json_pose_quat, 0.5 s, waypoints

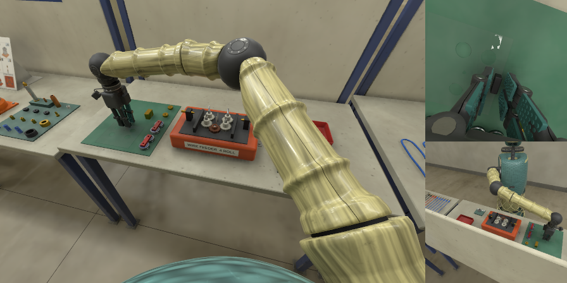R 811 271 37, 0 0 -100, 93 -36 1, 22. Base. Head -7 44. Camera 132 -11 530, 71 -9 -70, -13 -99 0
{"arm": {"position": [0.811, 0.271, 0.037], "rotation": [0.003, 0.823, 0.568, 0.001], "gripper": 0.022}, "base": [0.000, 0.000, 0.000], "head": [-0.129, 0.770]}

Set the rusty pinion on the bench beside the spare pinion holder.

{"arm": {"position": [0.801, 0.251, 0.085], "rotation": [0.003, 0.772, 0.636, 0.001]}}
